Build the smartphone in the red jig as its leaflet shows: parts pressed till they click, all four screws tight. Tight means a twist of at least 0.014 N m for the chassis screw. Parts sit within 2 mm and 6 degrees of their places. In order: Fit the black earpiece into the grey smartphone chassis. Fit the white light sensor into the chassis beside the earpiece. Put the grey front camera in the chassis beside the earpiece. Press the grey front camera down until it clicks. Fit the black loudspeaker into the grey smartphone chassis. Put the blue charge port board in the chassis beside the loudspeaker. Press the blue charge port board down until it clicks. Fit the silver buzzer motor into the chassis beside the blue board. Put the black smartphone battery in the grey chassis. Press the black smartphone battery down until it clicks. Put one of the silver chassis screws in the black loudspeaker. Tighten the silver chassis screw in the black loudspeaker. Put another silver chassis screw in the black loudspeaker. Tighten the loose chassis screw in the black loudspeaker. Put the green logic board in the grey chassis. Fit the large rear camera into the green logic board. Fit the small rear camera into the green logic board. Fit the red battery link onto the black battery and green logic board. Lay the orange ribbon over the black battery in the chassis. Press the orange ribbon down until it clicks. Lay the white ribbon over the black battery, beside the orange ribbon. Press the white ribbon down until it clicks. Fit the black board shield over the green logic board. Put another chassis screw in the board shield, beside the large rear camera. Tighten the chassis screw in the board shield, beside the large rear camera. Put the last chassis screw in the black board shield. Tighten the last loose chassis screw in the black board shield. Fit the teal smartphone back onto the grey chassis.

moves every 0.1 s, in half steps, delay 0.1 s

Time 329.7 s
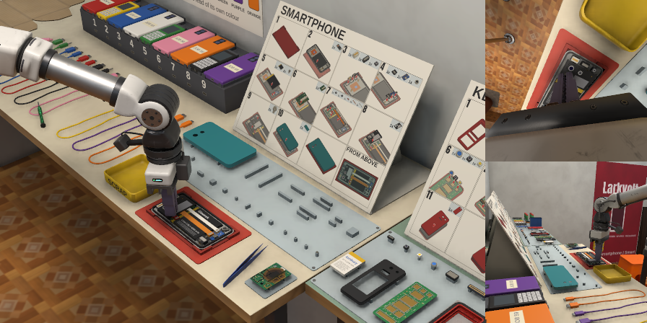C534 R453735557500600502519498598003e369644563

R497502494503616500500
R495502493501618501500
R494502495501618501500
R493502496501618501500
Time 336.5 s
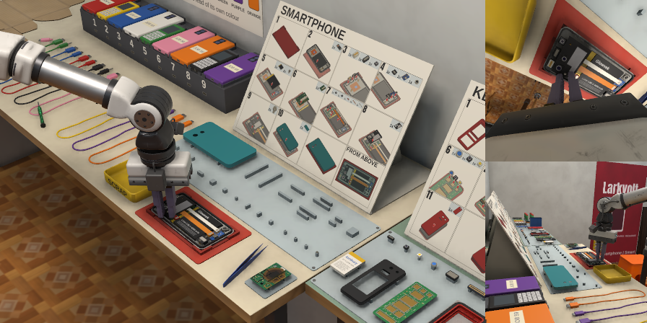C534 R452735555502600501600498499010e366646563

R506498505499382499500
R505498507499382499500
R503502506499384499500
R505504507499384499503
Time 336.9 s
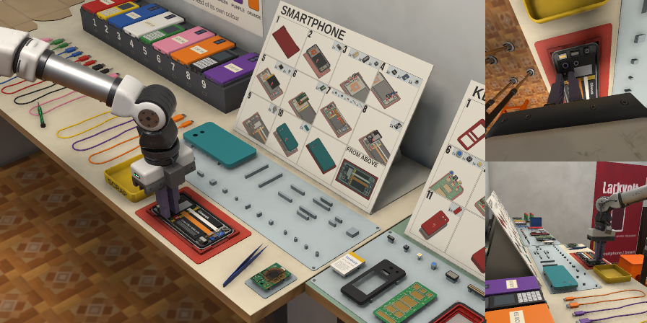C534 R453734556501600502569498573010e368644563

R503506506499408499500
R502502504500450500500
R501502501500484500497
hold
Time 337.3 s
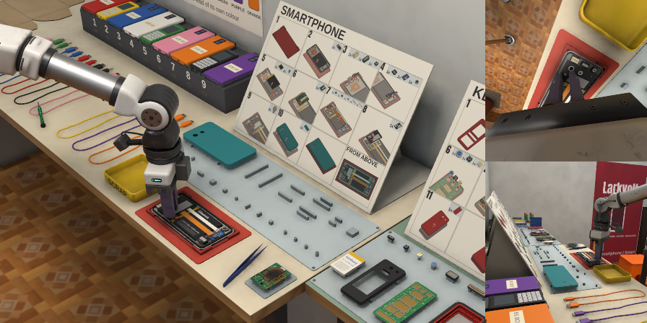C534 R453735557500600502514498599013e370643563

hold
hold
R500502500500502500497
hold
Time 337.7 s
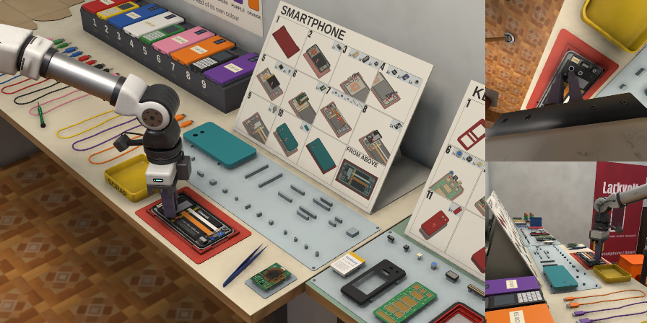C534 R453735557500600502513498599010e370643563

R500502500500500500503
hold
hold
R500502500500502500497
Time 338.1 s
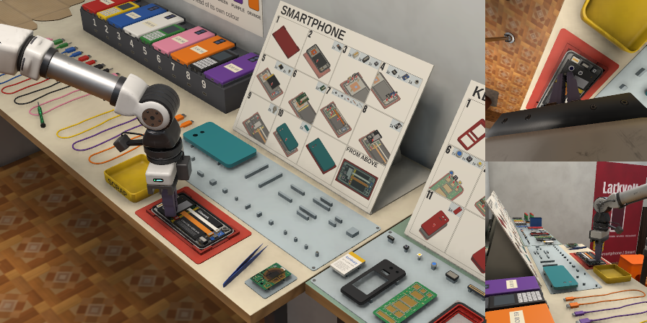C534 R453735557500600502513498599007e370643563

hold
hold
hold
hold
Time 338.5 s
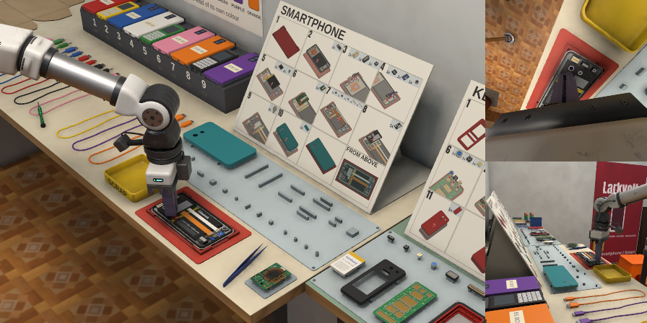C534 R453735557500600502513498599003e370643563

hold
R500502500500508500507
R500502497500546500500
R498502496501588501500
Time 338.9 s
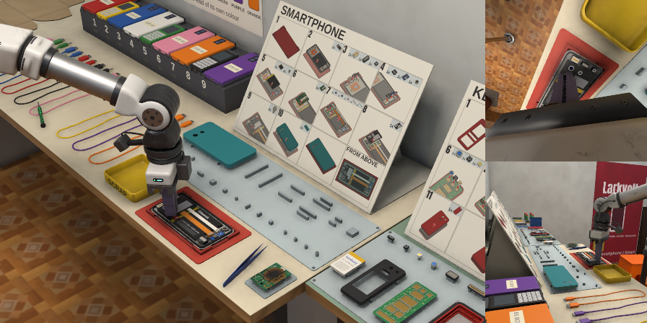C534 R453735557500600502515498599003e370643563

R497502494503612500500
R495502493503618500500
R494502495501620501500
R493502496501620501500
